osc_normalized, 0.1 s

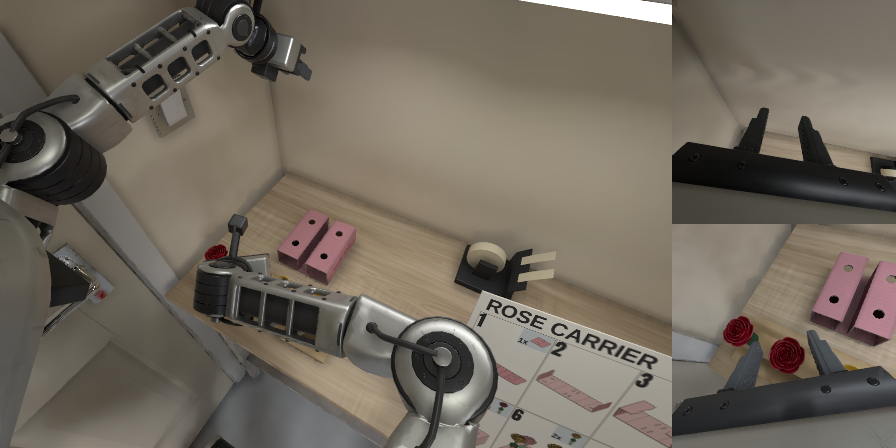R 448 160 124, 54 41 -73, 60 -80 0, 59. L 757 220 371, 77 0 -64, 0 -100 0, 40. Camera 227 -150 655, 57 29 -77, 47 -88 2

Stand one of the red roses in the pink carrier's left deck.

[0.001, -0.002, -0.040, -0.001, 0.000, 0.007, -0.03, 0.000, 0.000, 0.000, 0.000, 0.000, 0.000, 0.27]
